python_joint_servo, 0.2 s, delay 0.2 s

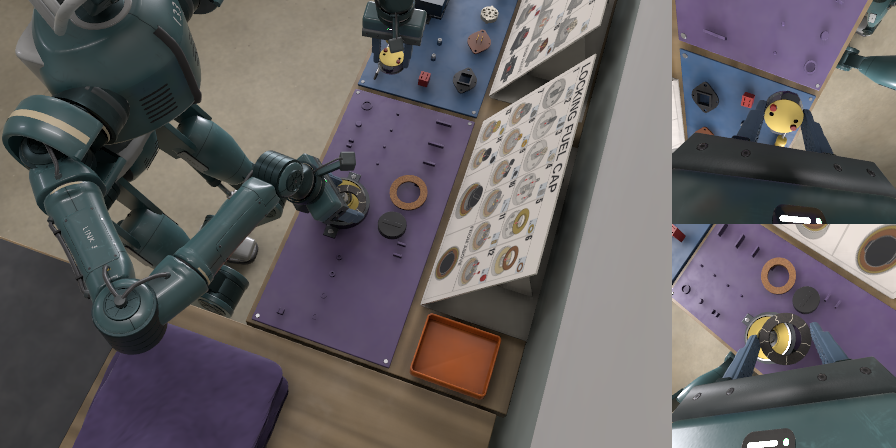R joints 94 43 -95 118 -105 58 32, 458 -56 91, 35 41 -84, 75 -66 0, 70. L joints 95 59 -89 108 -86 94 -34, 433 270 96, -1 0 -100, -99 -12 1, 48. Torso joints 319. Base. Camera 696 -619 1182, -19 42 -89, 93 36 -3
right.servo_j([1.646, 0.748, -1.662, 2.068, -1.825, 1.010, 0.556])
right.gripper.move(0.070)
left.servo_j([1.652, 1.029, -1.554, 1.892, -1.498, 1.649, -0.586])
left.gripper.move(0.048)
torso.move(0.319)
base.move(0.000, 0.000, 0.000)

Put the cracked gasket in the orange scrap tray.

right.servo_j([1.642, 0.902, -1.667, 1.895, -1.664, 0.965, 0.232])
right.gripper.move(0.055)
left.servo_j([1.655, 1.029, -1.552, 1.892, -1.495, 1.654, -0.586])
left.gripper.move(0.038)
torso.move(0.318)
